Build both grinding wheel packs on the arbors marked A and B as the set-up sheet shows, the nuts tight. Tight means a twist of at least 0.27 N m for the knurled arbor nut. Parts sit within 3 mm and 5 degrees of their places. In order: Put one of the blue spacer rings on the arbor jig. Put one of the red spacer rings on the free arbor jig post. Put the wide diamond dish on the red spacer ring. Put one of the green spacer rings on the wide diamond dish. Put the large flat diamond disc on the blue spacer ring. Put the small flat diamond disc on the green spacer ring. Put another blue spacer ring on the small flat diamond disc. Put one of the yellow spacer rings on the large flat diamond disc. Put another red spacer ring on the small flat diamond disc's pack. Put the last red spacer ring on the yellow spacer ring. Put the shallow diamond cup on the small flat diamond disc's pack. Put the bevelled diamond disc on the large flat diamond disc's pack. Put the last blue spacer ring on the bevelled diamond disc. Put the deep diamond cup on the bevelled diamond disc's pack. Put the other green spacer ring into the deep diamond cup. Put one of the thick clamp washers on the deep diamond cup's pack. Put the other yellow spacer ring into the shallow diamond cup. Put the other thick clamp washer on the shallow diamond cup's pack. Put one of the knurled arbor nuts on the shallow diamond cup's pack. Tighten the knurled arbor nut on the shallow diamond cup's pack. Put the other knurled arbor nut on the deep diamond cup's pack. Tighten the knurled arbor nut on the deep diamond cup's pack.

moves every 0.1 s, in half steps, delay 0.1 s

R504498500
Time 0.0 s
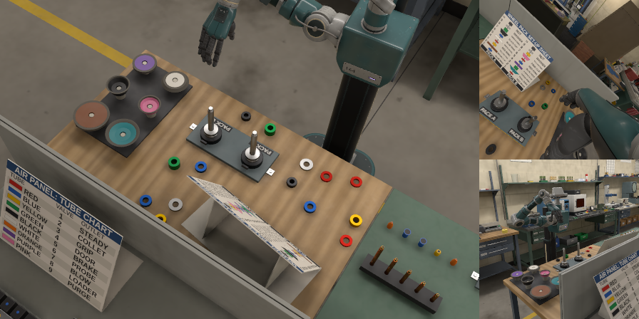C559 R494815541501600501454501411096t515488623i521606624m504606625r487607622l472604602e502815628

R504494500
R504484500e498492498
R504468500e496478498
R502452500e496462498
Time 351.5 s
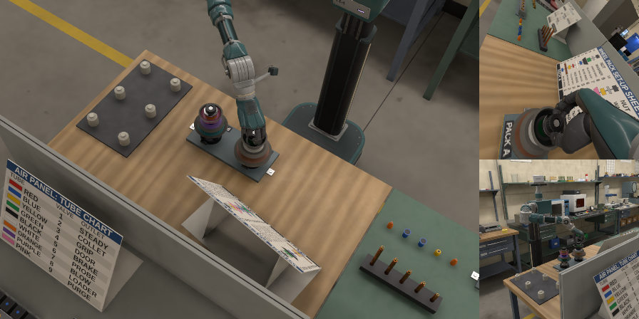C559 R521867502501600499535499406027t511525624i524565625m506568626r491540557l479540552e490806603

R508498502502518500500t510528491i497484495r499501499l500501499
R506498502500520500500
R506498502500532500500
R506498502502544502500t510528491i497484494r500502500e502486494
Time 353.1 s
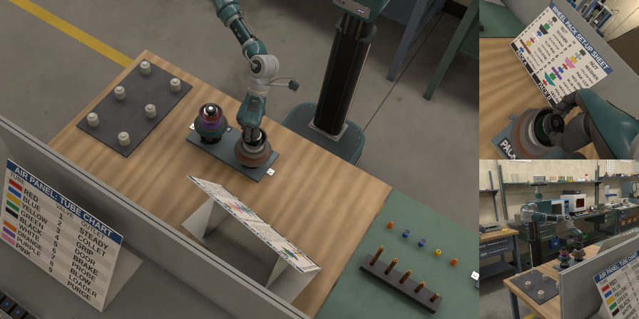C559 R521868503500600499468499405027t513524624i524566626m506568626r490543556l478542550e491803600

hold
R506498500
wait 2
Rt508536486i497479492m500480490
Rt508538485i497478492m500479490
R504498500
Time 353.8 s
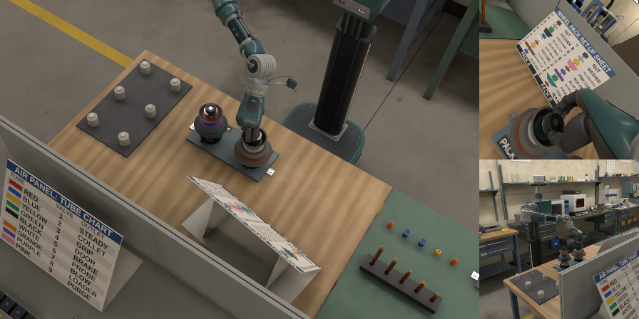C559 R521868503500600499476499403027t515524624i524566626m506567626r490543556l478542550e491803601

Rt507538484i496478491
R506498500500510500500
R506498500500524500500
R506498500500534500500
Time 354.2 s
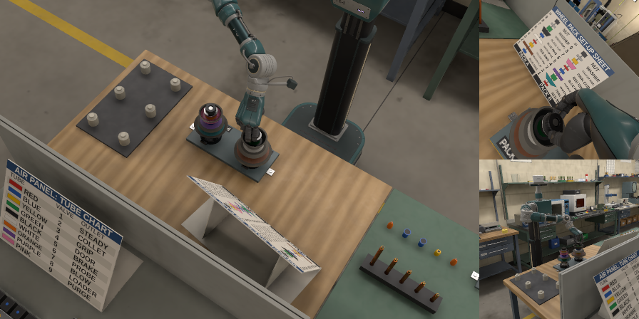C559 R520868503501600498472499404027t515525624i525566626m507568626r490543556l478542550e491804601

R506498500502538500500e513496474
R504498500502538500500t511538484i497479492m497477489
R504498500502538500500
R504498500500540500500
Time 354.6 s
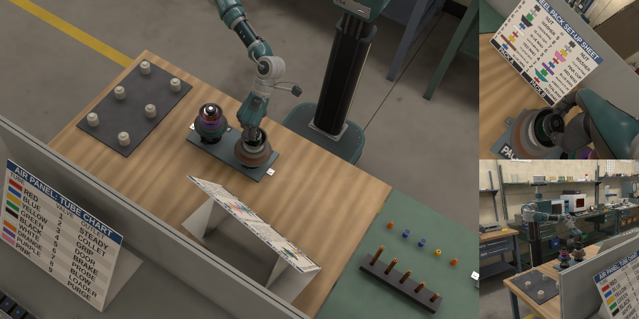C559 R521868503500600499449499414026t510525624i524564625m507568626r490543556l478542550e493803597

R504498500500540500500
R504498500500540502500t514538484m501480490
R504498500502538500500
R504498498502540500500
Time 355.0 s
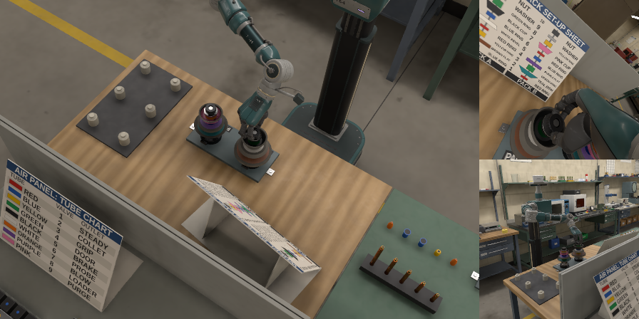C559 R521868503499600498429498430025t510525624i526564625m505567626r490543556l478542550e495805593

R504498500502540500500t516538484m500479489e523502467
R504498500500540500500
R504498500500540500500
R504498500500540500500t518539483i495480492m497477489
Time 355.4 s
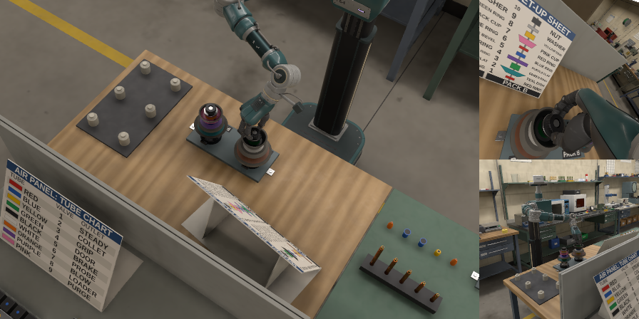C559 R521868503500600498413499450025t509525624i526563625m509568626r490543556l478542550e499805587

R504498500502540500500
R504498500502534500500t520539483m496476488e523502473
R504500498502526500500
R504500498500518500500t520539483m500479490
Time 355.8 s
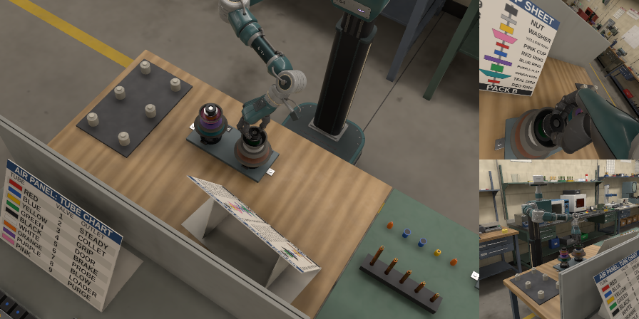C559 R521868503499600499404499472025t509525624i525564625m503566626r490543556l478542550e503807582

R504500498500516498500
R504500498500514498500
R504500498502514500500
R504500498502516500500
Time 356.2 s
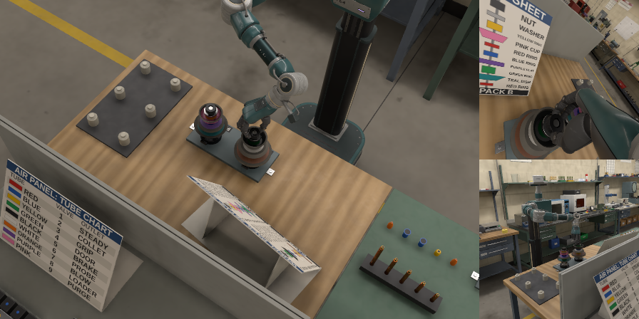C559 R521868503499600499402499480025t510525624i525564625m503566626r490543556l478542550e505807580

R504500498500516500500
R504500498500516500500
R504500498500516500500t520540482i495478491
R504500498500516498500
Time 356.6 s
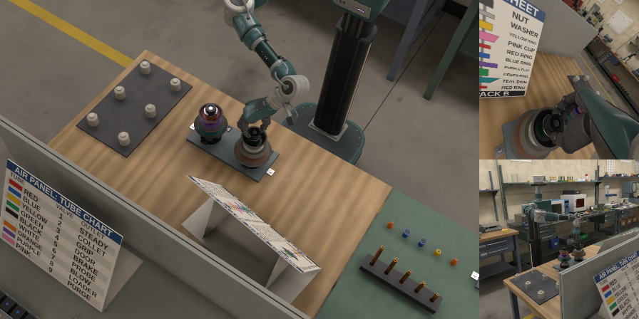C559 R521868503498600499401498489025t510525624i525564625m504567626r490543556l478542550e506808579

R504500500500516498500
R504500500502516498500t520540482i498479492
R504500500502516500500
R504500500500516500500
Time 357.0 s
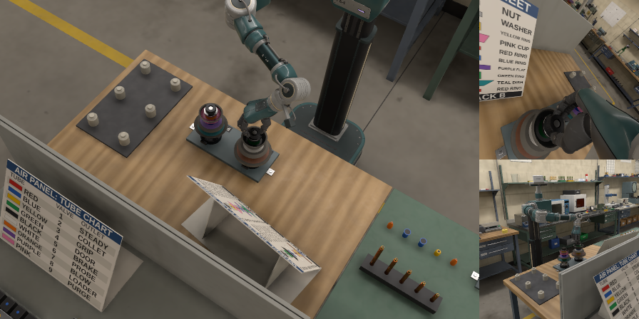C559 R521868503499600500400499498026t510525624i522564625m504567626r490543556l478542550e508809577

R502498500500496500500
Ri497478491
hold
hold
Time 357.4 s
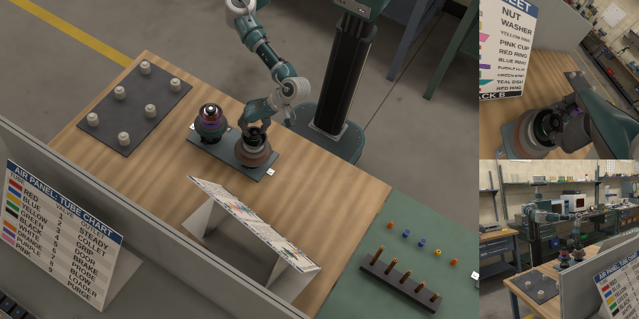C559 R521868504499600500400499496025t512525624i524564625m503565626r490543556l478542550e508809577

hold
R502500500500500500500i495477490m502481490
hold
hold
Rt516539482i499479492m501485492
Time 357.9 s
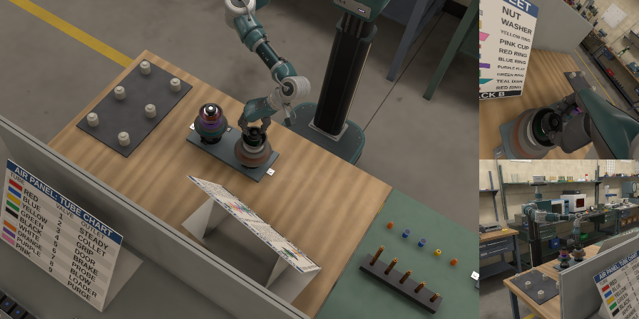C559 R521868504499600500400499495022t515525624i520565625m505559623r490543556l478542550e507809578

Rt515539482m500489495
Rt512533488i500483494m500491496
R502500492t504513497i499493498m499496498
Rt499499500i499500500m499500500
Rt500499500i499501500m500501500
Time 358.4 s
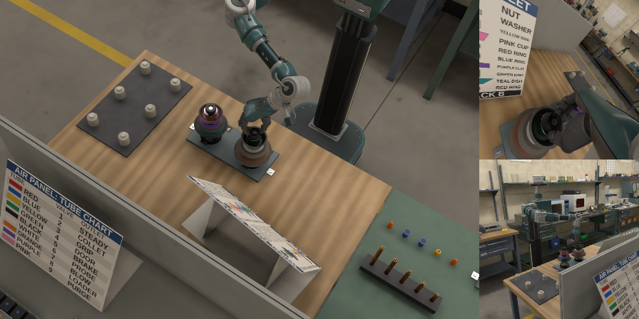C559 R521868504499600500400499495024t515524624i521566625m506560623r490543556l478542550e508809578

Rt502499500i499502500m500502500
Rt503499500i499502500m500502500
Rt503496500i500505500m500506500r500500501l500500501
Rt503495500i501508500m501512501r500500503l501498503
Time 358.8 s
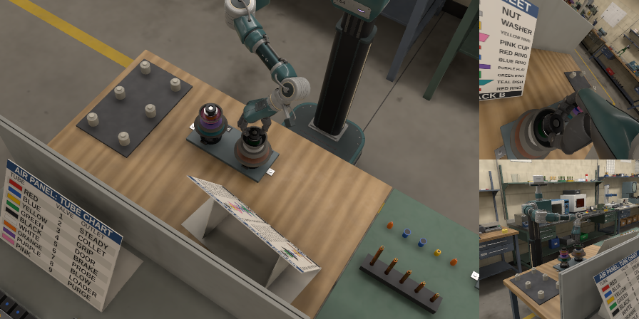C559 R521868503499600499400499496030t514521624i519568625m505563624r490543556l478542550e508809577

Ri503506500m501513501r500499504l500499504
Rt500499500i503502500m501507501r500498507l501497504
Rt499502500i503500500r500499504l500499505
R506498500r499501503
